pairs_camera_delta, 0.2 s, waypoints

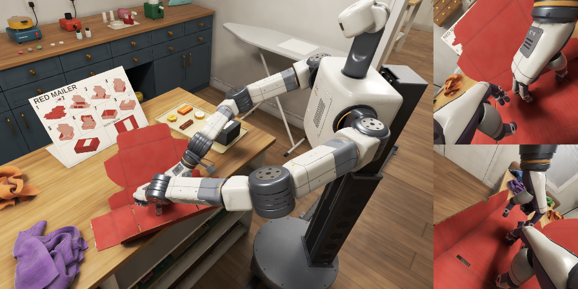R -147 193 1090, -6 77 63, -82 32 -47, 68, tips 11 6 124, 23 89 126, 6 89 125, -9 40 65, -21 40 58. L -219 217 1015, -5 77 63, 63 51 -58, 44, tips 15 -17 125, 23 -75 125, 6 -76 125, -10 -40 66, -22 -39 59. Base. Camera 1683, 5 -77 -63

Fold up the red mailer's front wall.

R: position x=+6 y=+2 z=+6 rotation rx=+0.3 ry=+1.0 rz=+0.3 grip=+6 thumb thumb_x=+4 thumb_y=-5 thumb_z=+1 index index_x=+0 index_y=+4 index_z=+0 middle middle_x=+0 middle_y=+5 middle_z=+1 ring ring_x=+0 ring_y=+0 ring_z=+0 little little_x=+0 little_y=+0 little_z=+1 | L: position x=-3 y=+23 z=+18 rotation rx=+0.0 ry=-0.2 rz=+0.2 grip=-1 index index_x=+0 index_y=-1 index_z=+0 middle middle_x=+0 middle_y=+0 middle_z=+0 ring ring_x=+0 ring_y=+0 ring_z=+0 little little_x=+0 little_y=+0 little_z=+0 | base forward=+0 left=+0 turn_left=+0.0
